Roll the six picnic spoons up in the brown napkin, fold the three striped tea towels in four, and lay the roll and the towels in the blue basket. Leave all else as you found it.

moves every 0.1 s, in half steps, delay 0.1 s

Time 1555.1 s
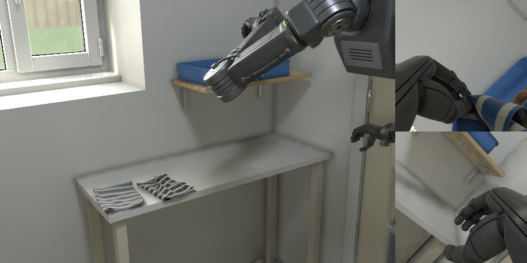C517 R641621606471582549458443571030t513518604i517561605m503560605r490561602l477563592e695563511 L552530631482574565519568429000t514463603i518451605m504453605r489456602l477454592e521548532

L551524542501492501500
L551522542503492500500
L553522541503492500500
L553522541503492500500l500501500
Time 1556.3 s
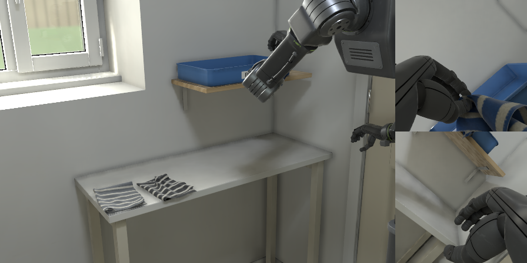C517 R641621606471582549458443571030t513518604i517561605m503560605r490561602l477563592e695563511 L578542654471571564529570435000t514462603i518451605m504453604r489456602l477455592e549554556

L533514526
hold
L504500502
hold
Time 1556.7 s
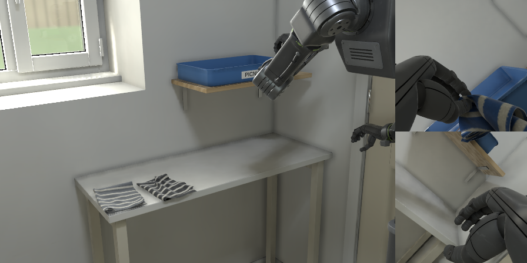C517 R641621606471582549458443571030t513518604i517561605m503560605r490561602l477563592e695563511 L583545659469571564531571436000t514462603i518451605m504453604r489456602l477455592e557554560

hold
hold
hold
L497500497
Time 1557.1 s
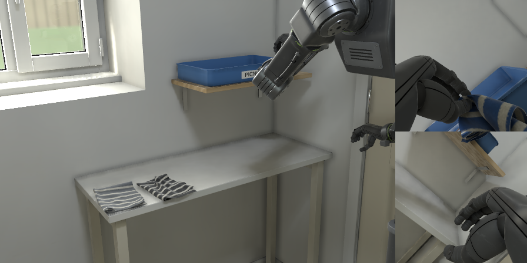C517 R641621606471582549458443571030t513518604i517561605m503560605r490561602l477563592e695563511 L583545659469571564531571436000t514462603i518451605m504453604r489456602l477455592e557554560

hold
L496500496
hold
hold
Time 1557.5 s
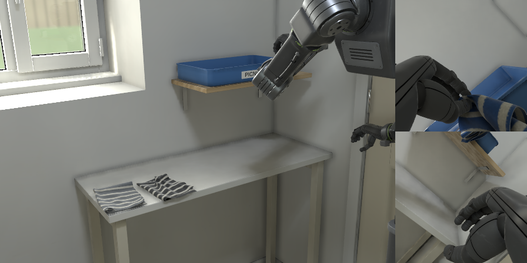C517 R641621606471582549458443571030t513518604i517561605m503560605r490561602l477563592e695563511 L582545659469571564531571436000t514462603i518451605m504453604r489456602l477455592e556554560

hold
hold
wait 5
B502500500
B504501500
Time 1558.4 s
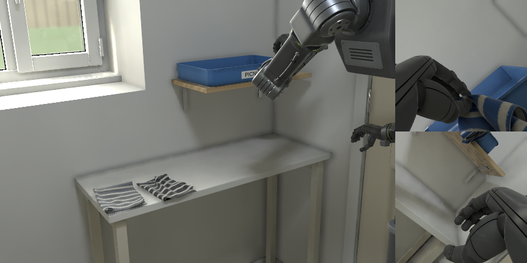C517 R641621606471582549458443571030t513518604i517561605m503560605r490561602l477563592e695563511 L582545659469571564531571436000t514462603i518451605m504453604r489456602l477455592e556554560

B506501500
B507500500
B509500500
B510501500
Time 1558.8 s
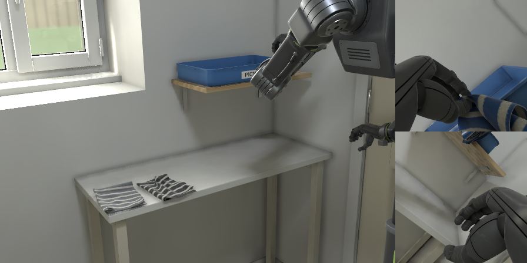C517 R640621607471582549458443571030t513518604i517561605m503560605r490561602l477563592e694563513 L581545661469571564531571436000t514462603i518451605m504453604r489456602l477455592e555554562

B510501500
B510500500
B510500500
B509501500
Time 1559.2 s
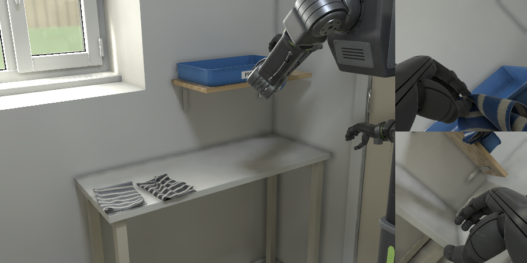C517 R637621611471582549458443571030t513518604i517561605m503560605r490561602l477563592e692563517 L579545664469571564531571436000t514462603i518451605m504453604r489456602l477455592e553554565

B507501500
B506500500
B504500500
hold
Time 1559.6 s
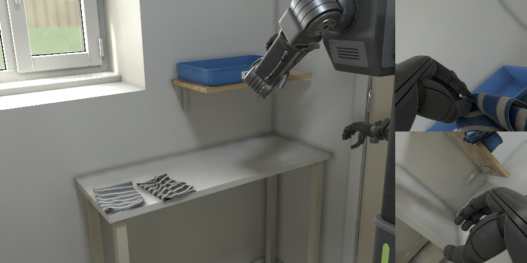C517 R636621614471582549458443571030t513518604i517561605m503560605r490561602l477563592e690563520 L577545667469571564531571436000t514462603i518451605m504453604r489456602l477455592e551554568

B501500500
hold
hold
B501500499
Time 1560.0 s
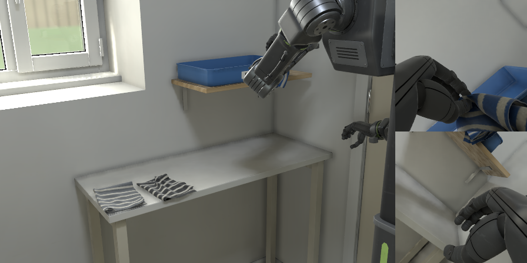C517 R636621614471582549458443571030t513518604i517561605m503560605r490561602l477563592e690563520 L577545667469571564531571436000t514462603i518451605m504453604r489456602l477455592e551554569

hold
B502500500
B502501501
B503501500
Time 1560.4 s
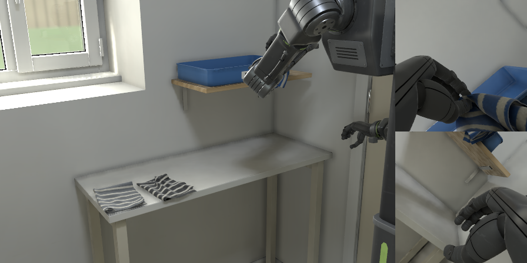C517 R635621615471582549458443571030t513518604i517561605m503560605r490561602l477563592e689563521 L577545668469571564531571436000t514462603i518451605m504453604r489456602l477455592e551554569

B503500500
B504500500
B504500500
B504500500
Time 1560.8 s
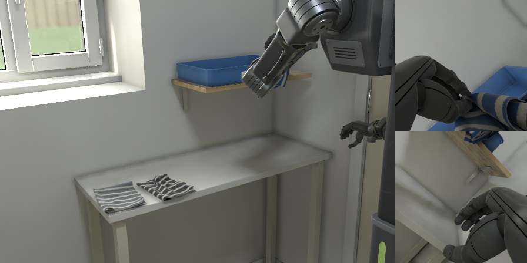C517 R634621616471582549458443571030t513518604i517561605m503560605r490561602l477563592e689563522 L576545669469571564531571436000t514462603i518451605m504453604r489456602l477455592e550554570

B504500500
B504500500
B504501500
B505501500
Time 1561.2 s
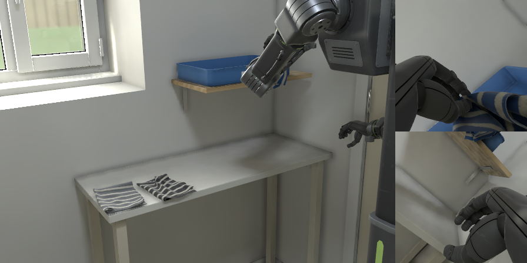C517 R634621617471582549458443571030t513518604i517561605m503560605r490561602l477563592e688563523 L575545671469571564531571436000t514462603i518451605m504453604r489456602l477455592e549554572

B505500500
B505500500
B505500500
B506500500
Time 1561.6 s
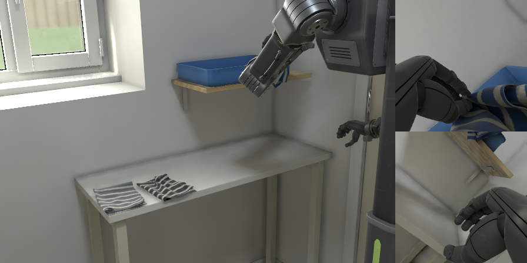C517 R632621619471582549458443571030t513518604i517561605m503560605r490561602l477563592e687563525 L574545672469571564531571436000t514462603i518451605m504453604r489456602l477455592e548554573

B506500500
B506501500
B505501499
B505500500
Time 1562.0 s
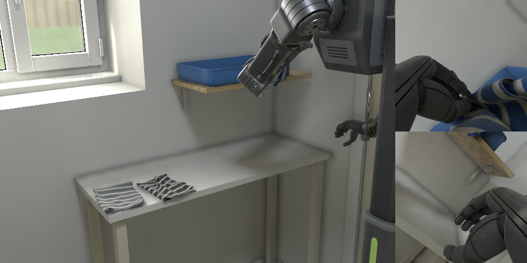C517 R631621621471582549458443571030t513518604i517561605m503560605r490561602l477563592e685563527 L573545675469571564531571436000t514462603i518451605m504453604r489456602l477455592e547554576

B505500500
B506500500
B506501500
B506501500
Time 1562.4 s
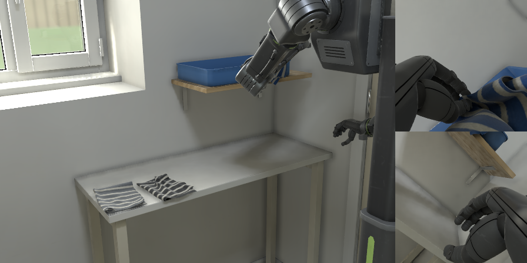C517 R630621623471582549458443571030t513518604i517561605m503560605r490561602l477563592e684563529 L572545676469571564530571436000t514462603i518451605m504453604r489456602l477455592e545554578

B505500500
B505500500
B505500500
B505500500
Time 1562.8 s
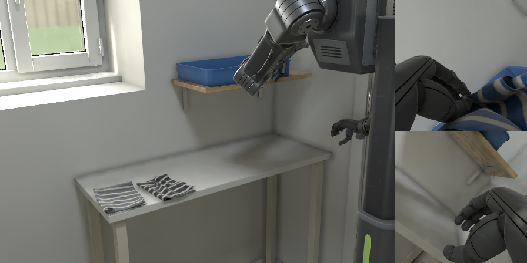C517 R629621625471582549458443571030t513518604i517561605m503560605r490561602l477563592e683563531 L570545678469571564531571436000t514462603i518451605m504453604r489456602l477455592e544554580

B504500500
B504501500
B504501500
B504500500
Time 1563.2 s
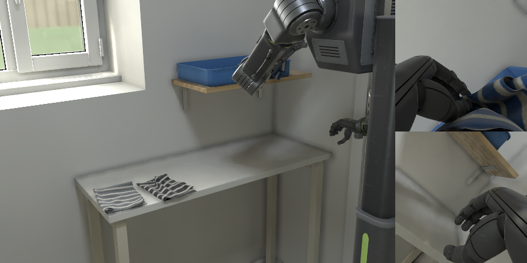C517 R628621627471582549458443571030t513518604i517561605m503560605r490561602l477563592e682563532 L569545680469571564531571436000t514462603i518451605m504453604r489456602l477455592e543554581

B504500500
B504500500
hold
B502500500
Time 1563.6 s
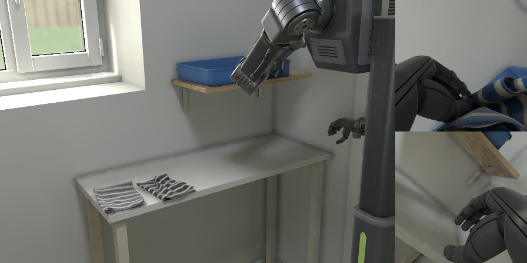C517 R627621628471582549458443571030t513518604i517561605m503560605r490561602l477563592e681563534 L568545681469571564531571436000t514462603i518451605m504453604r489456602l477455592e542554583

B502500500
B502500500
B502500500
hold
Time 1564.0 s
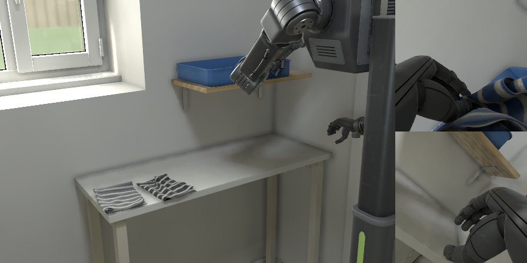C517 R627621629471582549458443571030t513518604i517561605m503560605r490561602l477563592e681563534 L568545682469571564531571436000t514462603i518451605m504453604r489456602l477455592e542554583

hold
hold
hold
hold
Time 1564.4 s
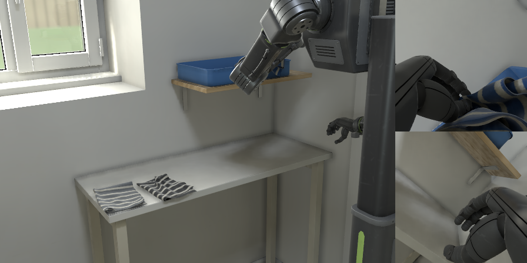C517 R626621629471582549458443571030t513518604i517561605m503560605r490561602l477563592e681563535 L568545683469571564531571436000t514462603i518451605m504453604r489456602l477455592e542554584

hold
hold
hold
hold
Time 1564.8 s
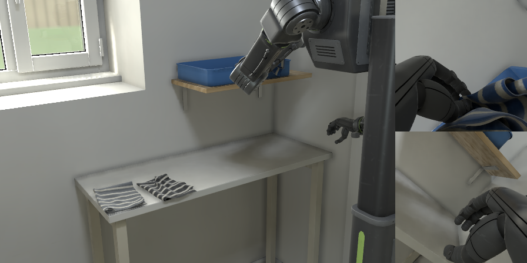C517 R626621629471582549458443571030t513518604i517561605m503560605r490561602l477563592e680563535 L568545682469571564531571436000t514462603i518451605m504453604r489456602l477455592e542554584

hold
hold
L497498500497504500500
L496498501493510498500
L494496505490514498500
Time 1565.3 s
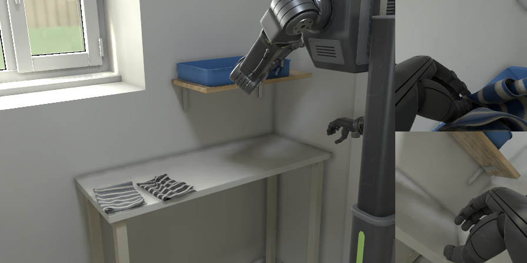C517 R626621629471582549458443571030t513518604i517561605m503560605r490561602l477563592e681563535 L568545683470571563530570435000t514462603i518451605m504453604r489456602l477455592e542554584

L494496505489516497500
L494496505489516497500
L493496504490516498500
L496496504490514498500
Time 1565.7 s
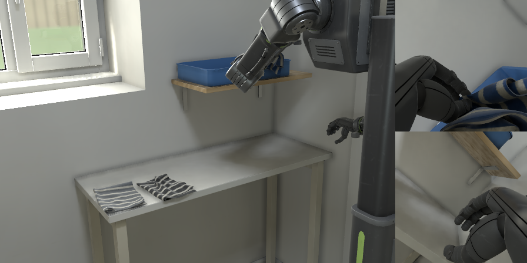C517 R626621629471582549458443571030t513518604i517561605m503560605r490561602l477563592e681563535 L567545684477576561525565428000t514462603i518451605m504453604r489456602l477455592e539552584

L494496505490514498500
L494496505489514497500
L494496505489516497500
L494498505489516497500
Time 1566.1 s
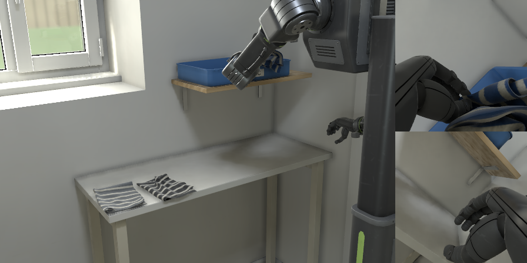C517 R626621629471582549458443571030t513518604i517561605m503560605r490561602l477563592e681563535 L566545685483580558519560422000t514462603i518451605m504453604r489456602l477455592e536550584

L494496505490516498500
L494496505490514498500
L493496504490514498500
L494496505489514497500
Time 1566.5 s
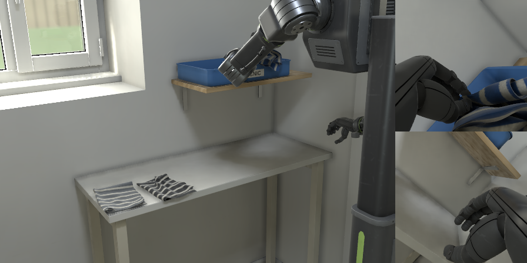C517 R626621629471582549458443571030t513518604i517561605m503560605r490561602l477563592e680563535 L566545687489584554512555417000t514462603i518451605m504454604r489456602l477455592e533547585

L494496505489516497500
L496496504487516498500
L496496504490516498500
L494498505490514498500
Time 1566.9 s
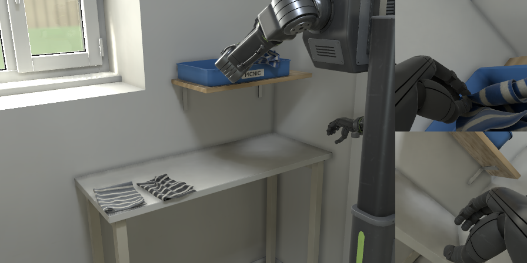C517 R626621629471582549458443571030t513518604i517561605m503560605r490561602l477563592e680563535 L565544688495587548505549413000t514462603i518451605m504454604r489456602l477455592e530544586

L494498505490514498500
L494496505489516497500
L496496504489514497500
L497496503493510498500
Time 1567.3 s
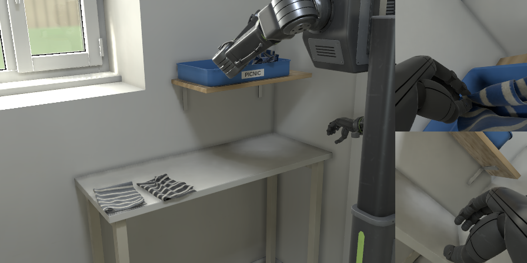C517 R626621629471582549458443571030t513518604i517561605m503560605r490561602l477563592e680563535 L564545689500590543498543410000t514462603i518451605m504454604r489456602l477455592e528541587

hold
hold
hold
hold
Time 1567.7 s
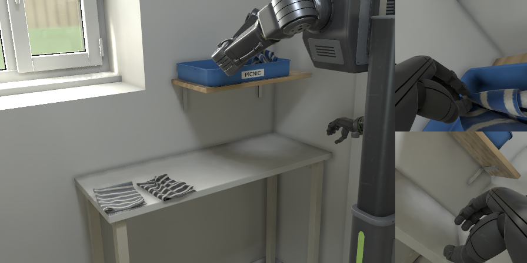C517 R626621629471582549458443571030t513518604i517561605m503560605r490561602l477563592e680563535 L564544689502591541495541409000t514462603i518451605m504454604r489456602l477455592e528539588

hold
hold
hold
hold
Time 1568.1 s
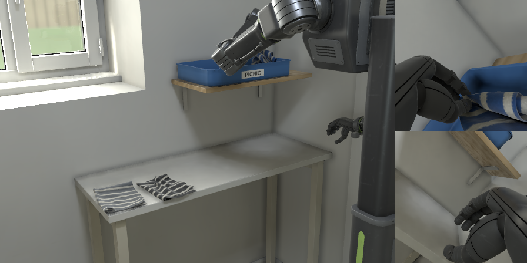C517 R626621629471582549458443571030t513518604i517561605m503560605r490561602l477563592e680563535 L564544689502591541495541409000t514462603i518451605m504454604r489456602l477455592e528539588

L500502500497498500500
L498506504
L496508507497496500500
L494508508497496500500
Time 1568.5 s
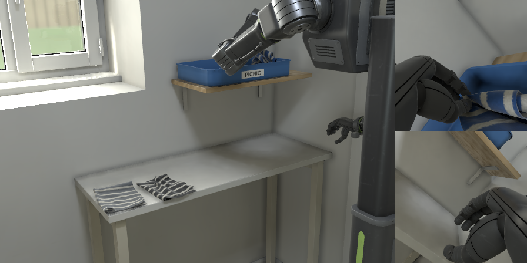C517 R626621629471582549458443571030t513518604i517561605m503560605r490561602l477563592e681563535 L564545690502592540496540408000t514462603i518451605m504454604r489456602l477455592e528539588

L493508507494494500500
L493510507494494500500
L494510508494494500500
L494510508496494501500
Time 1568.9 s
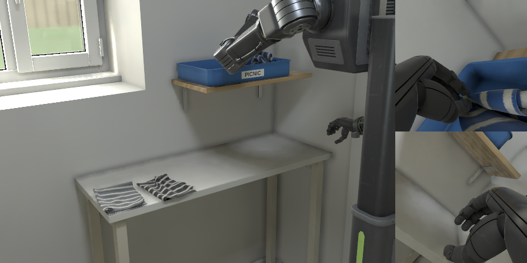C517 R626621629471582549458443571030t513518604i517561605m503560605r490561602l477563592e680563535 L562547692501593537499537407000t514462603i518451605m504454604r489456602l477455592e530538589

L494510508496494501500
L494510505497494500500
L494510505496496498500
L494510505496496498500
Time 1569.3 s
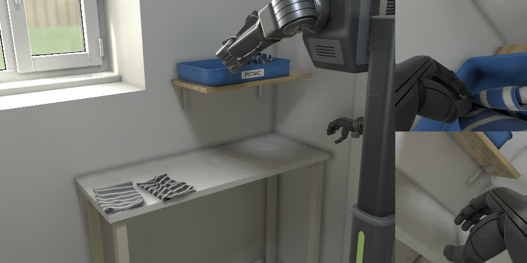C517 R626621629471582549458443571030t513518604i517561605m503560605r490561602l477563592e680563535 L561549693499594534502534406000t514462603i518451605m504454604r489456602l477455592e531537590

L494510508494496500500
L494510508496494501500
L494508508496494501500
L494508508497494500500
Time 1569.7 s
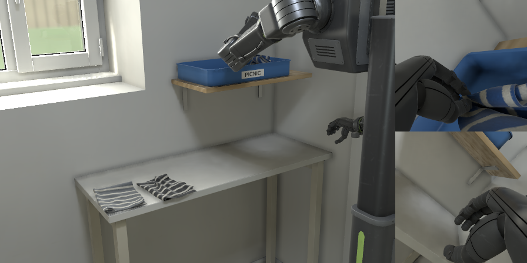C517 R626621629471582549458443571030t513518604i517561605m503560605r490561602l477563592e680563535 L560551695499595531505531405000t514462603i518451605m504454604r489456602l477455592e533537592

L493508507496494498500
L493510507494494500500
L493510507
L494510508496496501500
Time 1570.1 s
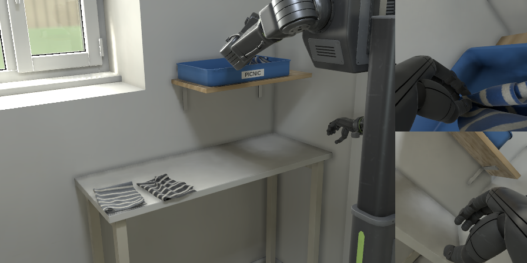C517 R626621629471582549458443571030t513518604i517561605m503560605r490561602l477563592e680563535 L559553697498596529508529405000t514462603i518451605m504454604r489456602l477455592e535535593

L496510507497496500500
L494510505497494500500
L496506504497496500500
hold
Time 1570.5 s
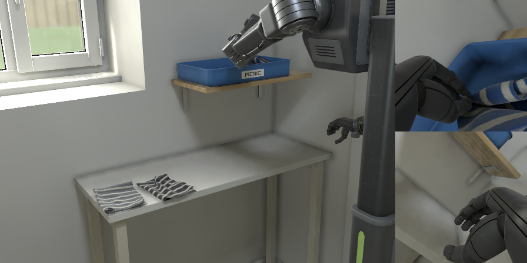C517 R626621629471582549458443571030t513518604i517561605m503560605r490561602l477563592e680563535 L558555698497596526511526404000t514462603i518451605m504454604r489456602l477455592e537534594

hold
hold
hold
B501500500
B504500500
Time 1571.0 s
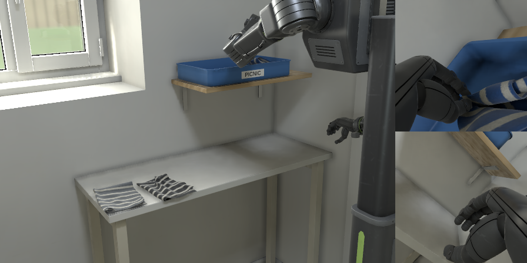C517 R626621629471582549458443571030t513518604i517561605m503560605r490561602l477563592e680563535 L558556699497597526511526404000t514462603i518451605m504454604r489456602l477455592e537534595

B507500500
L499500499 B510501500
B512501500
B513501500
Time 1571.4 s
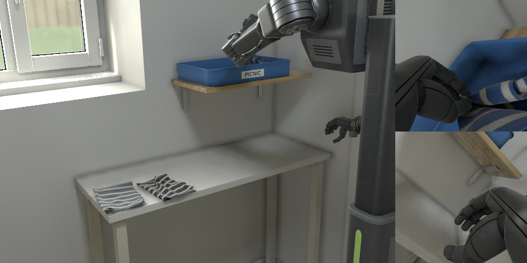C517 R625621632471582549459443571030t513518604i517561605m503560605r490561602l477563592e679563537 L556555701497597526511526404000t514462603i518451605m504454604r489456602l477455592e536534597

B514501500
B515501500
B516501500
B515501500
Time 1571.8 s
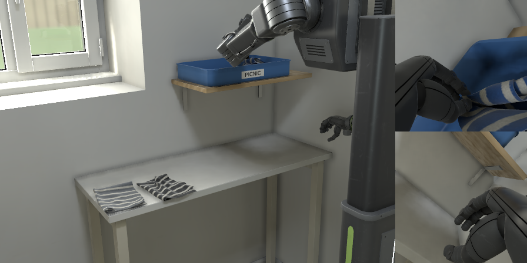C517 R621621637471582549458443571030t513518604i517561605m503560605r490561602l477563592e676563542 L553555706497597526511526404000t514462603i518451605m504454604r489456602l477455592e533534602

B514501500
B512501500
B510501500
B507500500
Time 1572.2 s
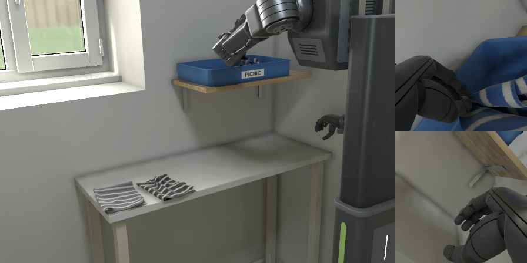C517 R618621642471582549458443571030t513518604i517561605m503560605r490561602l477563592e673563547 L550556712497597526511526404000t514462603i518451605m504454604r489456602l477455592e530534607

B504500500
hold
hold
hold
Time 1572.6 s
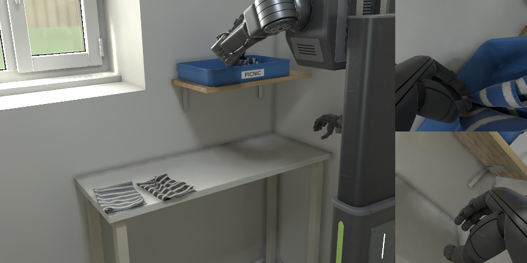C517 R618621643471582549458443571030t513518604i517561605m503560605r490561602l477563592e672563549 L549556713497597526511526404000t514462603i518451605m504454604r489456602l477455592e528534609

hold
hold
hold
L499504499500498500500
